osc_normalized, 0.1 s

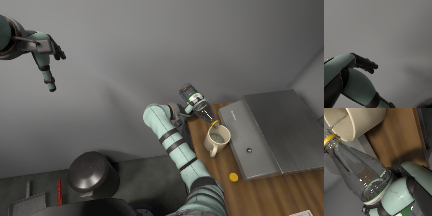R 463 -425 130, 33 -88 34, 9 -33 -94, 36, tips 12 14 104, 18 62 105, 4 62 105. L 405 -23 404, 0 0 -100, -100 0 0, 81, tips 13 10 103, 18 -89 104, 3 -90 105. Camera 82 -214 681, 56 -8 -83, -14 -99 0

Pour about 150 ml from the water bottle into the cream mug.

[0.000, 0.000, 0.000, 0.000, 0.000, 0.000, 0.48, 0.000, 0.000, 0.000, 0.000, 0.000, 0.000, 0.000, 0.000, 0.000, 0.000, 0.000, 0.000, 0.000, 0.000, 0.000, -1.00, 0.000, 0.000, 0.000, 0.000, 0.000, 0.000, 0.000, 0.000, 0.000]
